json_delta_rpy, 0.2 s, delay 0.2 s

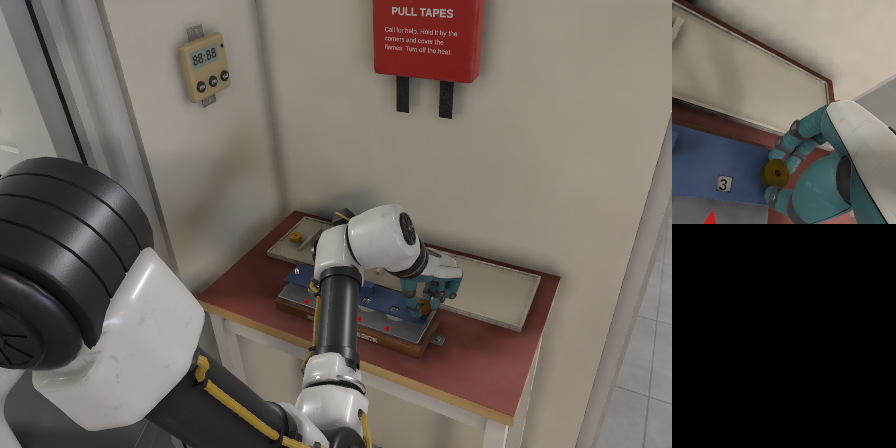R 458 -408 930, 0 0 -100, 77 -63 0, 19, tips 13 29 125, 24 64 127, 5 61 126, -10 43 56, -22 41 51. Base. Camera -214 -405 1525, 82 16 -54, 15 -99 -6

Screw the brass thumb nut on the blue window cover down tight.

{"arm": {"position": {"x": 0.3, "y": 0.4, "z": 0.0}, "grip": 0.44, "thumb": {"thumb_x": 1.3, "thumb_y": -7.1, "thumb_z": -1.0}, "index": {"index_x": -0.3, "index_y": 8.3, "index_z": -1.0}, "middle": {"middle_x": 1.0, "middle_y": 10.0, "middle_z": -1.1}, "ring": {"ring_x": 0.4, "ring_y": -0.4, "ring_z": 3.7}, "little": {"little_x": -0.4, "little_y": -1.0, "little_z": 3.1}}}
